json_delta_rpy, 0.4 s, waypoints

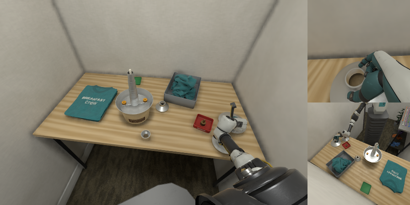R 344 -726 52, 57 -48 -67, -64 -77 0, 46, tips 15 5 125, 15 88 126, 6 44 74, -10 40 66, -22 39 59. Base. Head -23 46. Camera 66 -38 751, 64 -27 -72, -39 -92 0

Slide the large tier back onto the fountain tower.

{"arm": {"position": {"x": 1.6, "y": -1.1, "z": -1.9}, "rotation": {"roll": 0.0, "pitch": -0.1, "yaw": 0.0}, "grip": 0.46, "thumb": {"thumb_x": 0.0, "thumb_y": 3.9, "thumb_z": -0.1}, "index": {"index_x": 0.0, "index_y": -4.1, "index_z": -0.2}, "middle": {"middle_x": -0.3, "middle_y": 0.3, "middle_z": 0.2}, "ring": {"ring_x": 0.0, "ring_y": 0.0, "ring_z": 0.4}, "little": {"little_x": 0.1, "little_y": 1.0, "little_z": -0.4}}, "base": {"forward": -0.1, "left": 0.0, "turn_left": 0.0}, "head": {"pan": 0.1, "tilt": 0.0}}
